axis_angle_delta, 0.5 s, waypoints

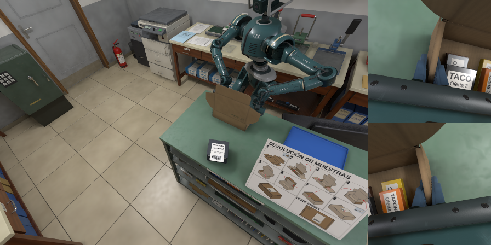R 481 230 890, 41 24 -88, 51 -86 0, 10. L 350 439 890, 41 23 -88, 51 -86 1, 13. Base. Camera 936 984 1786, -16 -62 -76, -93 36 -10

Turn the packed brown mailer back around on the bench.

right position: 0.2 -0.1 0.0; rotation: -0.98 0.20 -0.03 0.5; gripper: 0.7
left position: -0.1 0.1 -0.1; rotation: 0.81 0.44 0.38 0.1; gripper: 0.7
base: 0.0 0.0 0.0
